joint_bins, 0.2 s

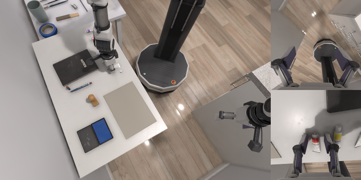R joints 108 12 99 -21 -10 57, 516 -321 16, 0 0 -100, -74 -68 0, 42. L joints 117 0 68 0 -49 0, 680 248 189, 0 0 -100, 0 -100 0, 96. Torso joints 800. Camera 875 -103 753, -35 -6 -94, -29 96 5

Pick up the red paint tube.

128 128 127 131 127 125 46 128 128 128 128 128 128 255 128
